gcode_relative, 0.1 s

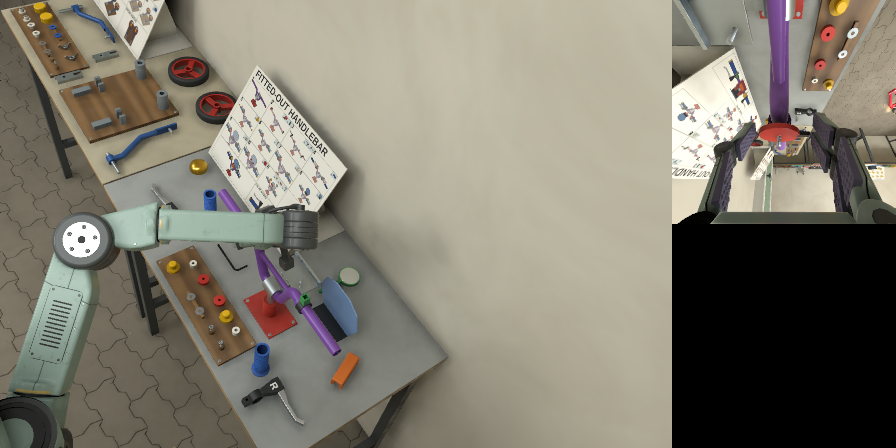R 765 233 225, -1 66 -75, -100 -1 0, 70. Base. Camera 354 -441 1263, 44 45 -78, 82 -56 14

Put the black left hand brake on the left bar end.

G91 G1 X-0.6 Y-7.6 Z9.5 A-0.1 B-1.0 C1.0 S110.4
